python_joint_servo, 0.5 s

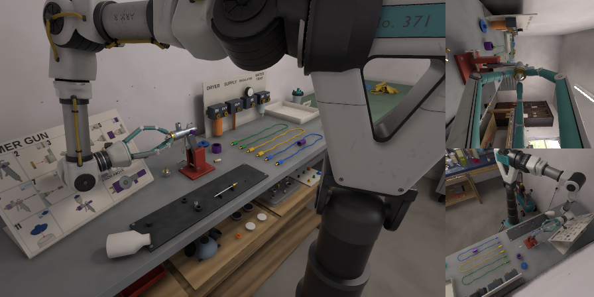R joints 33 97 -110 96 113 -102 -142, -210 -566 185, -91 42 0, 23 48 85, 28, tips 0 -20 199, 18 10 199, -17 10 199. Torso joints 502. Base. Camera 409 -103 530, -82 -34 -46, -37 93 -2
arm.servo_j([0.573, 1.698, -1.915, 1.680, 1.975, -1.782, -2.482])
arm.gripper.move(0.028)
arm.move_thumb(0.000, -0.020, 0.199)
arm.move_index(0.018, 0.010, 0.199)
arm.move_middle(-0.017, 0.010, 0.199)
torso.move(0.502)
base.move(0.000, 0.000, 0.000)

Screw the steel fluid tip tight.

arm.servo_j([0.562, 1.696, -1.907, 1.676, 1.975, -1.778, -2.299])
arm.gripper.move(0.015)
arm.move_thumb(0.000, -0.018, 0.198)
arm.move_index(0.014, 0.008, 0.198)
arm.move_middle(-0.013, 0.008, 0.198)
